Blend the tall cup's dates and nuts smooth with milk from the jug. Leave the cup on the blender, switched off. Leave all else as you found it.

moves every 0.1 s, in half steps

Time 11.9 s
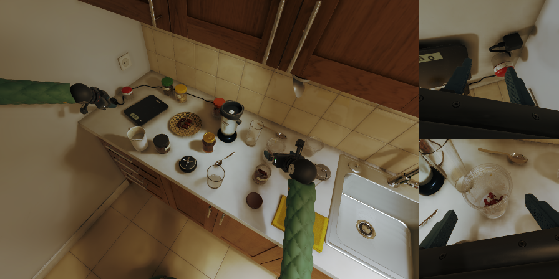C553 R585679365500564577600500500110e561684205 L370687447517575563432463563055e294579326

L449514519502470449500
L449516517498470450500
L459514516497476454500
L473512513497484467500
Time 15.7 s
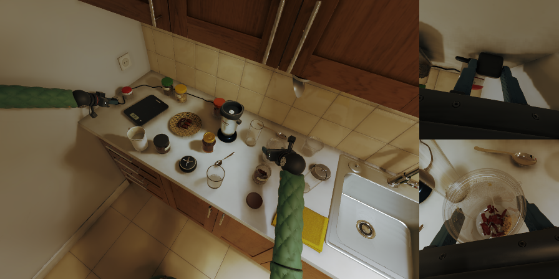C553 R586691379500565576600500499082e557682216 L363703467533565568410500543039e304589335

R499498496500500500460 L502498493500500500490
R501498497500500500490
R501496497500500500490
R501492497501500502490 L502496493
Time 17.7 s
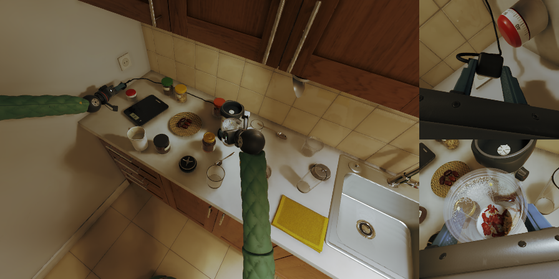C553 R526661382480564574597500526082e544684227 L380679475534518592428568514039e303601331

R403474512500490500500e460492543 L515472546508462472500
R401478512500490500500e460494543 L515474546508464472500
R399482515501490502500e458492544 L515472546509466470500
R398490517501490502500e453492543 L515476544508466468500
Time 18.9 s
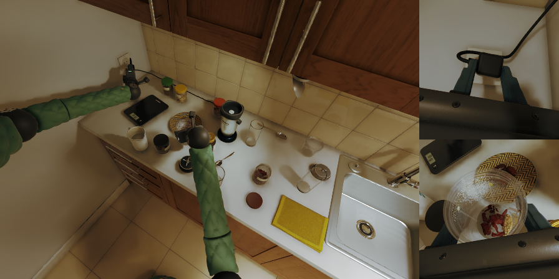C553 R477680393469564570591500541082e520685237 L388671505472500596492600498039e342626347

R499560496e487506494 L495488529509484478500
R499542496 L489490518504492488500
R499530496 L490492508503496495500
R499518496
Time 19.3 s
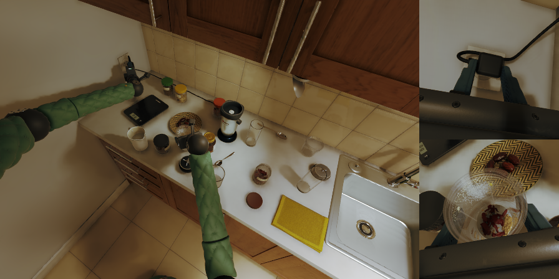C553 R476690393469564570591500541082e519687234 L386670509466499594500600501039e349628349

R501510496
R503504497
hold
hold
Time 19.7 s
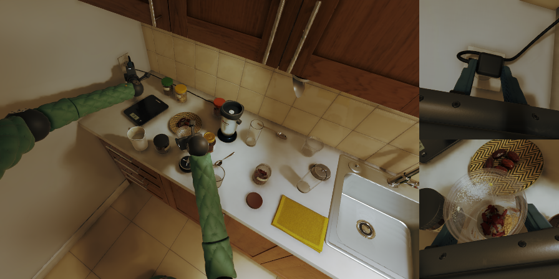C553 R477691393469564570591500541082e519688233 L386670509466499594500600501039e350629349

hold
L499494496
hold
hold
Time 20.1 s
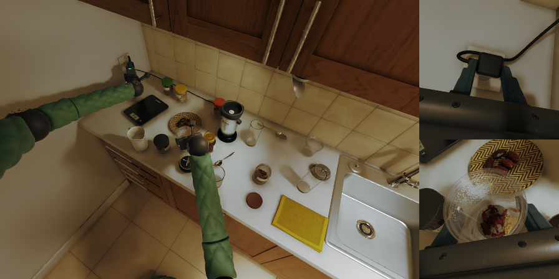C553 R477691393469564570591500541082e519688233 L386670510466499594500600501039e350629349

L500490494
L499488492
hold
hold
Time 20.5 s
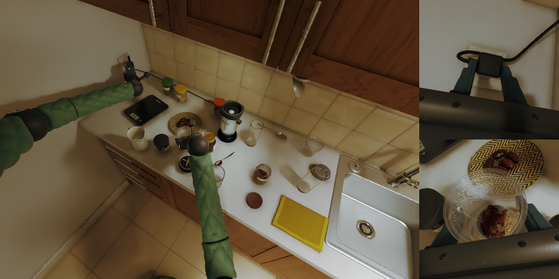C553 R477691393469564570591500541082e519688233 L386669509466499594500600501039e349628349

hold
L499494498
L496492501501498502500
L492492503501496504500
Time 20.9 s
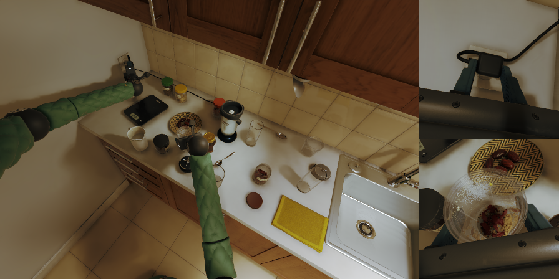C553 R477691393469564570591500541082e519688233 L385669510465499594499600501039e349628349

L492492503
L492492503503498501500
L491492503503498501500
L492492501
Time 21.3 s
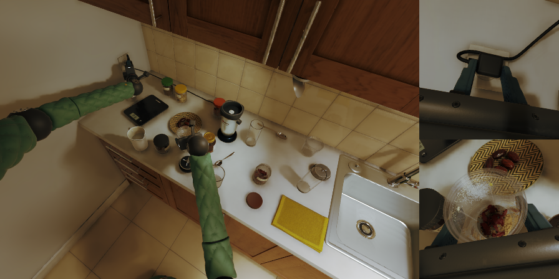C553 R477691393469564570591500541082e519688233 L384669511464497593498600502039e351628350

L490492501
L490494501
L486494503
L482494504
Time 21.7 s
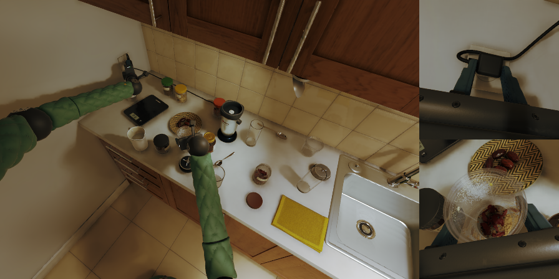C553 R477691392469564570591500541082e519688233 L383669512466497594497600502039e351628350

L480494504
L484496501
hold
R501494496
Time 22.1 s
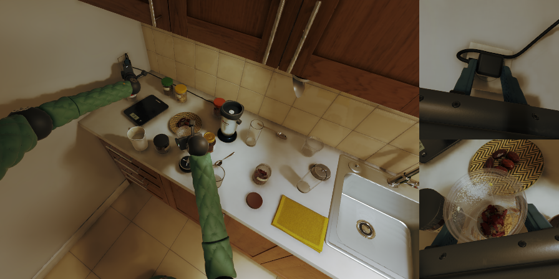C553 R477691393469564570591500541082e519688233 L381669513465497594497600503039e352628351

hold
hold
L494494494
L491494497
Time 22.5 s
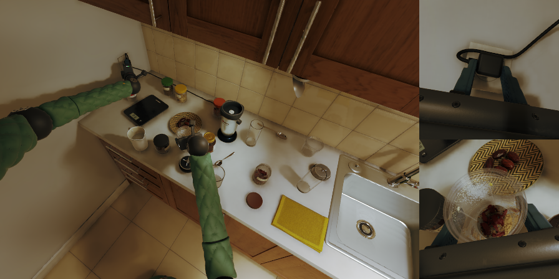C553 R477691393469564570591500541082e519688233 L381669514465497594497600502039e351628351

L487496498
L487496498
L485496499
L484496501
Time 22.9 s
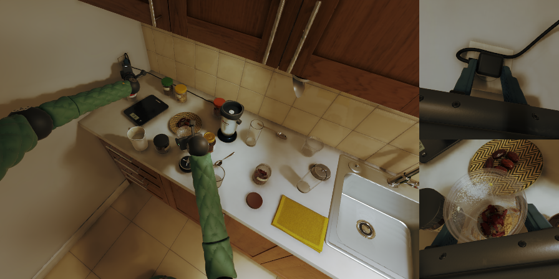C553 R477691392469564570591500541082e519688233 L380669514465497594498600502039e352628351

L480496503
L477496506
L473496507
L470496510
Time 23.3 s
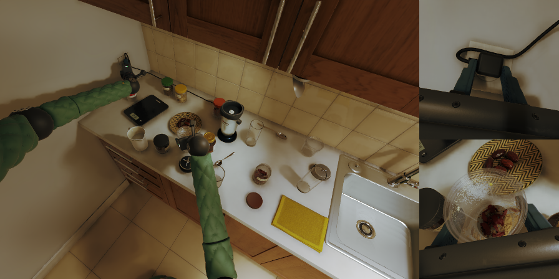C553 R477691392469564570591500541082e519688234 L380669514465497594498600502039e352628351

L468496511
L464496512
L459496516
L497498499500500500500 B500500500
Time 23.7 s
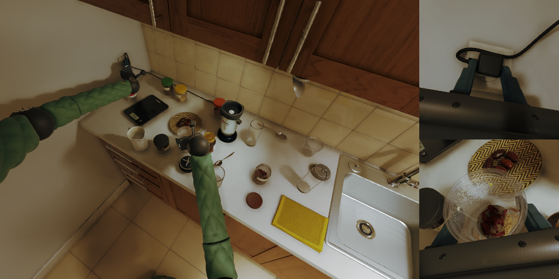C553 R477691392469564570591500541082e519687234 L380669514466497594498600502039e353628351

L496496495500498500500
hold
hold
hold
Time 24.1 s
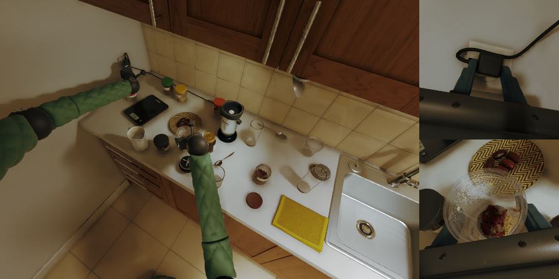C553 R477691393469564570591500541082e519688234 L380669514465497594498600502039e352628351

hold
L502492493500500500500
hold
hold
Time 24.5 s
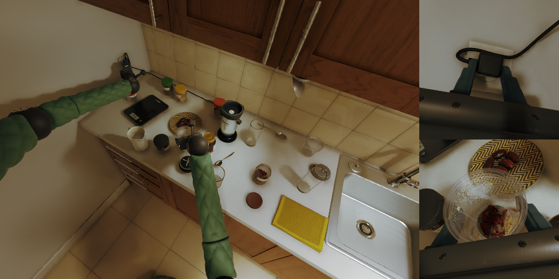C553 R476691393469564570591500541082e519688233 L380669514465497594498600502039e351628350

hold
hold
L504490492
hold
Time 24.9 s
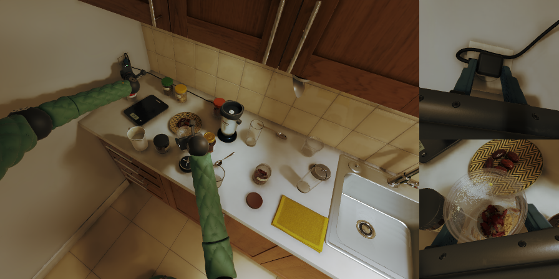C553 R477691393469564570591500541082e519688233 L380669514465498594498600502039e351628350

hold
hold
R501496496500500500520 L504490492500500500517
hold
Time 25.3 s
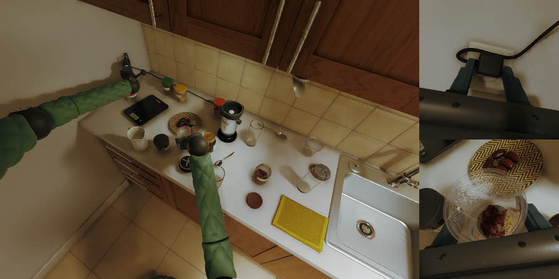C553 R477691392469565570591500541082e519688233 L380668514465498594498600502055e351628350

L504492492
hold
hold
hold
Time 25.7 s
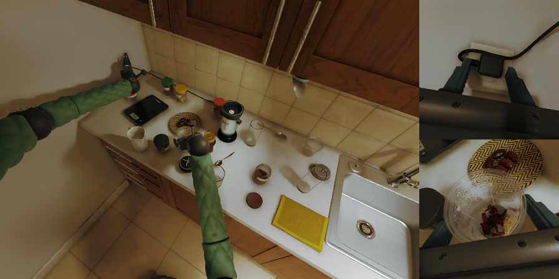C553 R477691392469565570591500541102e519688233 L381668514465498594498600502056e352628351

R501496497 L499496496
R504494494 L498496488501498502500
R507490489 L501498477
R507486483 L510498461499502503500
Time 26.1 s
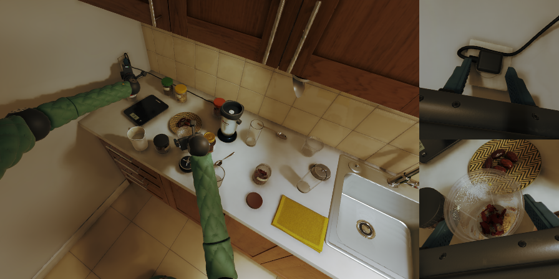C553 R478690391469565570591500541102e520688233 L381669511465497594497600502056e350628350

R508480478 L520500447493510504500
R511472471 L530504437481524513500
R518466465502498499500 L536508433473536520500
R523460456501494497500 L537510435472542524500
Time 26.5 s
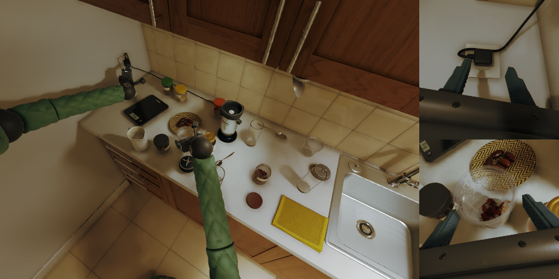C553 R481685385469564570591499542102e523689229 L387671498483509598485598489056e333624344

R532454451503490497500 L537510441474546528500
R543454452506482494500 L535512446474548530500
R550456454509474490500e571486486 L534512444477550531500
R553458457513468487500 L532512445479552532500
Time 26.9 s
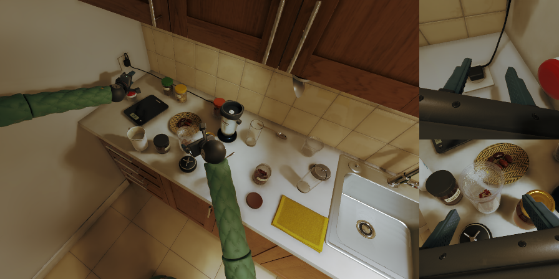C553 R490675375462563568584492554102e536688224 L394674487513526596459589482056e318612339

R556464454513466487500 L528510444484554533500
R560472452513464487500 L523510444487554532500
R562480452514462487500 L522512440489554531500
R564486451516462486500e580470473 L519512439491554530500
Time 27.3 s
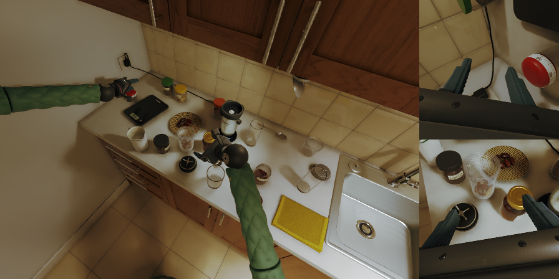C553 R502670366451560563565477572102e556682217 L399678475539540583435576495056e310601337

R562488452517462488500 L517512437495556529500
R558488453515462489500 L514512436499558528500
R556484454517462488500 L512512435503558527500
R551484457518464490500 L508512436505556526500
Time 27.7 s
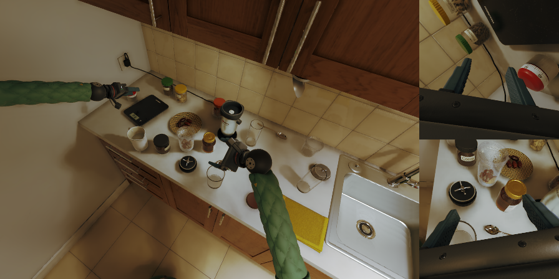C553 R514668356440558555540462583102e572676209 L402681462560550563424561524056e306591336

R545482459518466490500 L505514435506558523500
R536482469515472493500e525482494 L504510437509558520500
R526486477511480494500 L500510437512560517500
R514492485506488498500 L500508437513558515500
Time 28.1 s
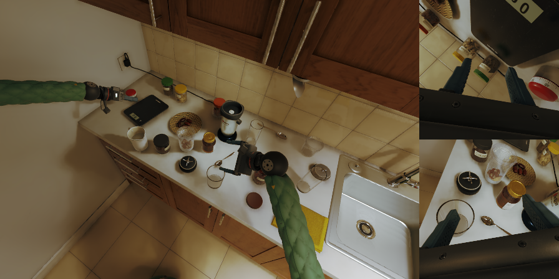C553 R521666351434556549523453585102e579672204 L402684449574556538434547559056e303590334

R508494491504494499500 L500508437515558512500
L500506439516558509500
L499504439517560507500
L497502440518560504500
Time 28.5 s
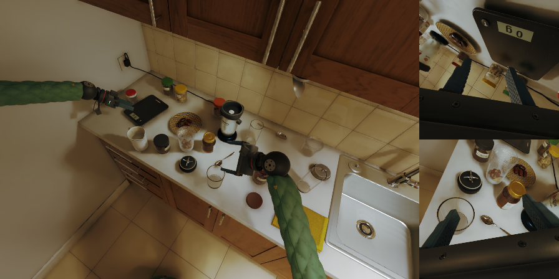C553 R522665350433556549521452585102e580671204 L402686436581558511463534587056e303591333

L495502442518558502500
L495502442520558502500
L495502442519558500500
L493502443518558496500
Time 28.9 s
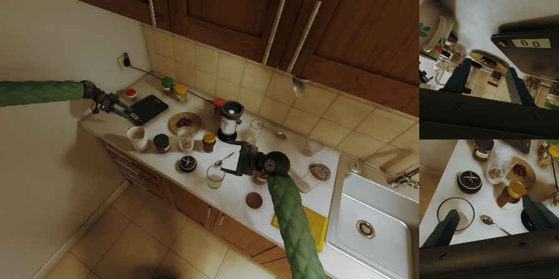C553 R522665350433556549521452585102e580671204 L401688424579559485504521598056e304593334

L492500444517558494500
L492500446516558492500e530518521
L495500447516556490500
L495500447516556490500
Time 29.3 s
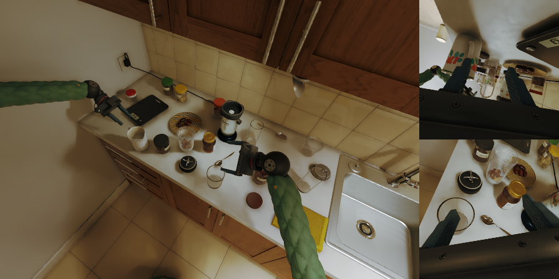C553 R522665350433556549521452585102e580672204 L399689413571557460545507589056e307595336

L495500453512548492500
L499502465508532493500
L503504478503516497500
hold
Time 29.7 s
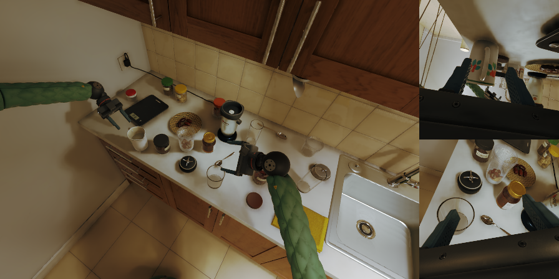C553 R522665350433556549521452585102e580672204 L399690407564557449562500578056e309597337

L503498495
hold
hold
hold
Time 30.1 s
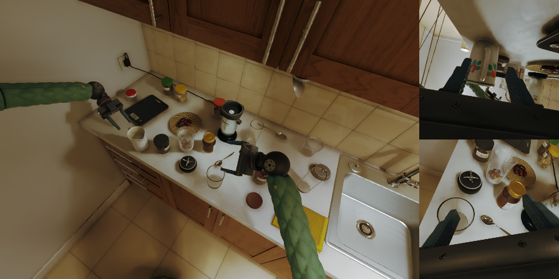C553 R522665350433556549521452585102e580672204 L399690407564557449562501578056e309597337

hold
hold
R499496498
hold
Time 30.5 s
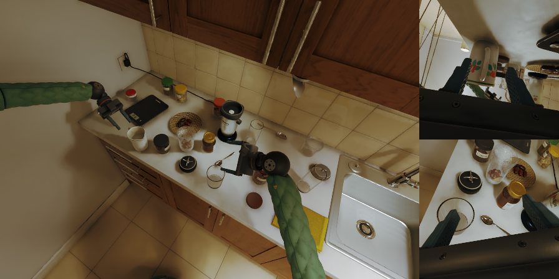C553 R522665351433556549521452585102e580672204 L399690407564557449562501578056e309597337

hold
hold
L501498497502500499489
hold
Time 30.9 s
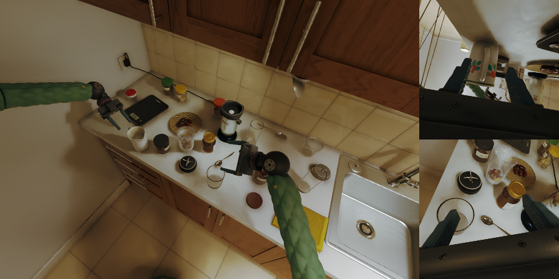C553 R522665351433556549521452585102e580671204 L399690407564557449562500578054e309597337

hold
hold
L501496496
L506500492500502500500
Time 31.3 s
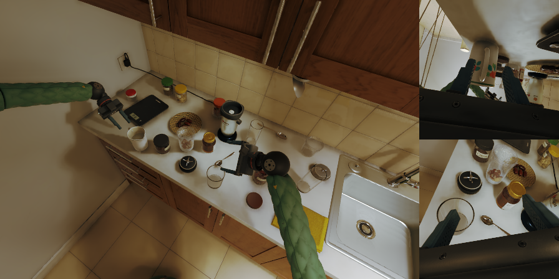C553 R522665351433556549521452585102e580672204 L399690407564557449562500578045e309597337

L511508484
L523518473500506500500
L531524466
L538528462502504499500
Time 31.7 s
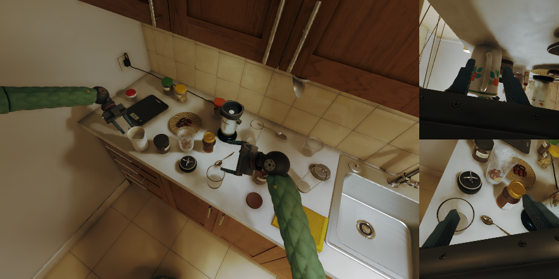C553 R522665351433556549521452585102e580672204 L404695402562557447565500576045e310599338

L537528464
L532524470
L524518477
L514510485
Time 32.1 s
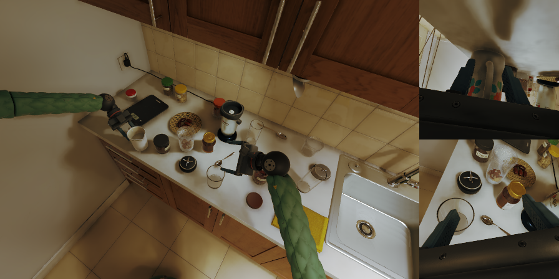C553 R522665351433556549521452585102e580672204 L411701397562557447565499576045e312602338

L508504491
hold
hold
hold
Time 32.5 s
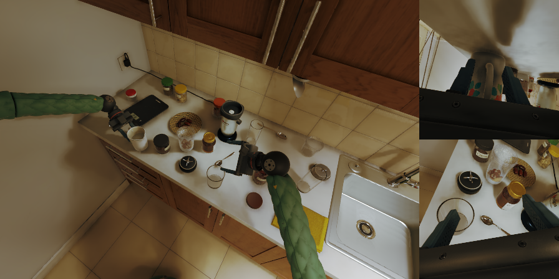C553 R522665351433556549521452585102e580672204 L411701396562557447565499576045e312602338

L501496496500500500460
L501496496500500500460e516504511
L501496497500500500460
L502494499500500500460
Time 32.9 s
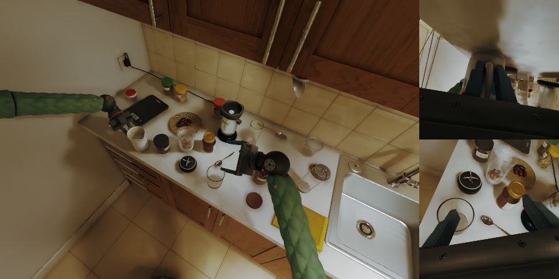C553 R522665351433556549521452585102e580671204 L411701396562557447565499576010e312601339

hold
hold
L501494496
L501490496
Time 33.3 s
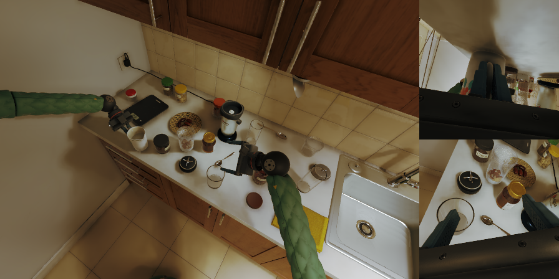C553 R522665351433556549521452585102e580671204 L411701396562557446565500576009e312601339

L501482497
L503468503500500500500
L509458514501498502500
L520456535503498503500
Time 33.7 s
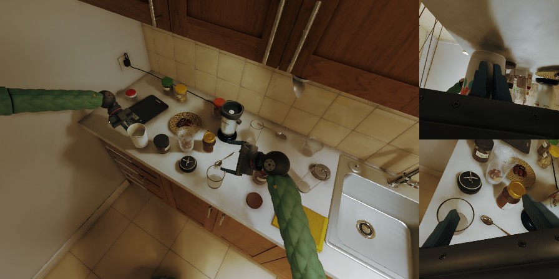C553 R522665350433556549521452585102e580671204 L412696399561559448565500576009e311599339

L535460554506498504500
L552464561506498506500
R501498497 L562466557504500507500
L568464551504504505500
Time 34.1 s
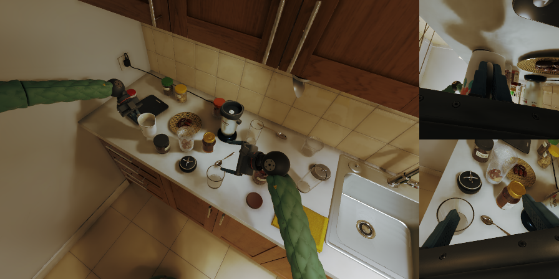C553 R522665351433556549521452585102e580671204 L423689412558565451565500576009e320600345

L570466540506506504500e577510546
L575466529506508506500
L578470520506508506500
L582478506506508504500
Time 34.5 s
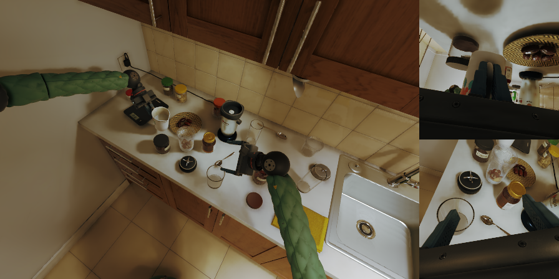C553 R522665350433556549521452585102e580671204 L440684418551570451569500572009e332600352

L576484493506506504500
L561488486503504503500
L543490483503504501500
L524492483
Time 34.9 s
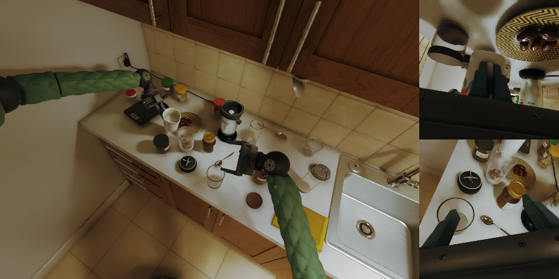C553 R522665350433556549521452585102e580671204 L452683416548573451572500570009e340601356

L511492488
L502494493
hold
hold
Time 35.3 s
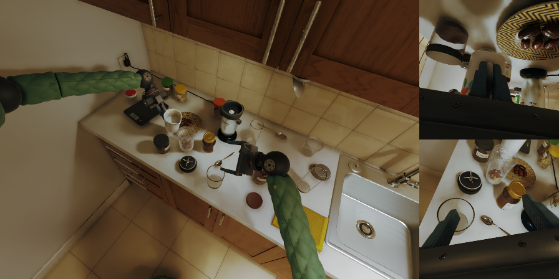C553 R522665350433556549521452585102e580671204 L452683415548573451572500570009e340601356

hold
L501488496503500501500
L503482495506500506500
L504474494513500513500
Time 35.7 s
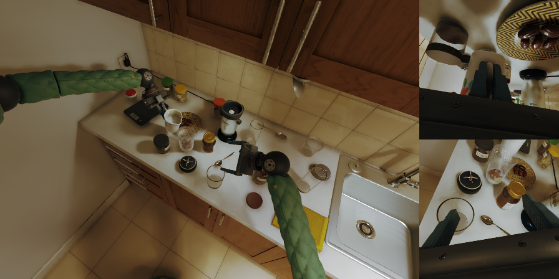C553 R522665351433556549521452585102e580671204 L453682415545577454572500570009e339600356

L506466494518500517500e513470513
L506462492522500520500
L508462491522500522500
L506464492522500522500
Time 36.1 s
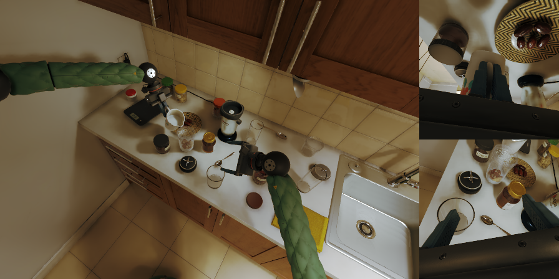C553 R522665350433556549521452585102e580671204 L454676414531590469572500570009e338592357

L504466494522500520500
L504470494518500517500
L504474492513500515500
L504476494513500513500
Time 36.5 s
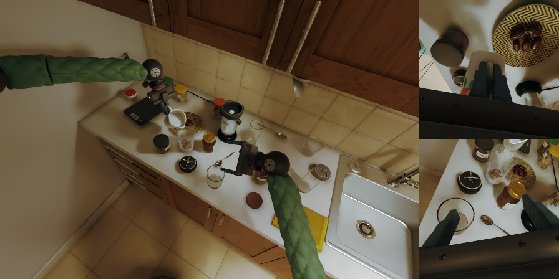C553 R522665351433556549521452585102e580671204 L455671413518597482572500570009e339587358

L502480493510500511500
L502482493509500508500
L504484494508500506500
L504484494506500506500
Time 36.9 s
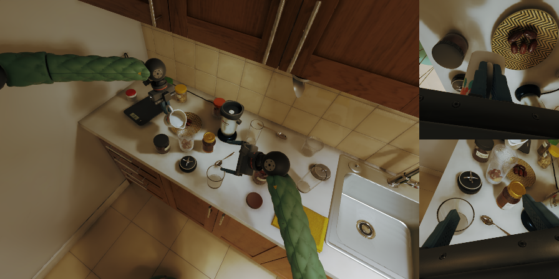C553 R522665350433556549521452585102e580671204 L455669413512599489572499570009e339584359

L503484495507500508500
L502484493507500508500
L502486493506500506500
L502486493506500506500
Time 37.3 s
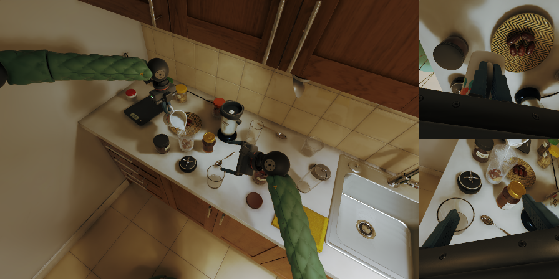C553 R522665350433556549521452585102e580671204 L455667412506600495572500570009e341583360

L504484494507500508500
L504482494507500508500
L504484494506500506500
L504486492506500506500e525494511
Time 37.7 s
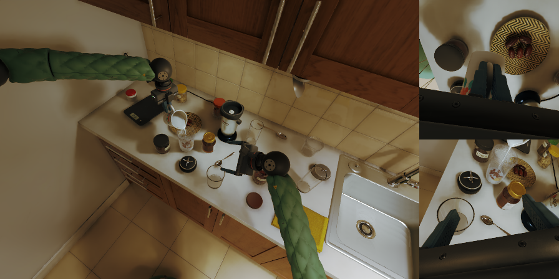C553 R522665350433556549521452585102e580671204 L456665412500600500572500570009e342581361

L504486492507500508500e527492512
L504484492506500506500
L504484492508500506500
L504484492508500506500
